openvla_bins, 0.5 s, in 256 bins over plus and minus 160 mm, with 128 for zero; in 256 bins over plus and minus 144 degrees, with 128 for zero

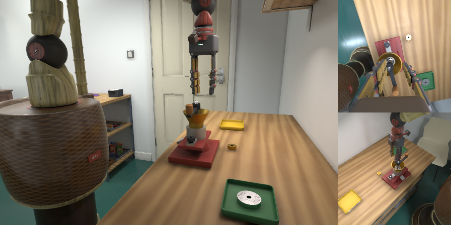R 124 -86 753, 4 97 24, 86 9 -51, 45. Base. Camera 346, -3 -97 -23

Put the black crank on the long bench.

114 140 128 128 122 126 88 128 128 128
